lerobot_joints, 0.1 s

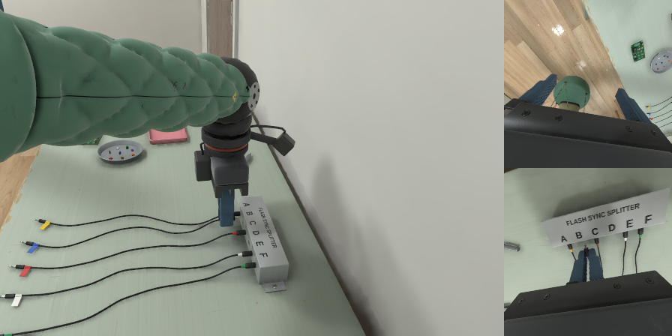R joints -24 109 8 96 106 -72 54, 667 -720 838, 1 0 -100, -71 -71 0, 6. L joints 105 21 -85 101 105 -97 82, 687 -84 1034, 0 0 -100, 0 -100 0, 110. Torso joints 491. Camera 229 -1039 1242, 73 46 -50, 55 -84 4
{"right_j1.pos": -23.5, "right_j2.pos": 109.4, "right_j3.pos": 8.2, "right_j4.pos": 95.7, "right_j5.pos": 106.5, "right_j6.pos": -71.7, "right_j7.pos": 53.6, "right_grip.pos": 6, "left_j1.pos": 105.0, "left_j2.pos": 21.3, "left_j3.pos": -85.1, "left_j4.pos": 101.3, "left_j5.pos": 105.4, "left_j6.pos": -97.0, "left_j7.pos": 81.6, "left_grip.pos": 100, "t1.pos": 490.9}

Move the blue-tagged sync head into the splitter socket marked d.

{"right_j1.pos": -18.6, "right_j2.pos": 107.5, "right_j3.pos": 5.6, "right_j4.pos": 95.7, "right_j5.pos": 105.3, "right_j6.pos": -74.5, "right_j7.pos": 52.5, "right_grip.pos": 0, "left_j1.pos": 105.0, "left_j2.pos": 21.3, "left_j3.pos": -85.1, "left_j4.pos": 101.3, "left_j5.pos": 105.4, "left_j6.pos": -97.0, "left_j7.pos": 81.6, "left_grip.pos": 100, "t1.pos": 490.8}
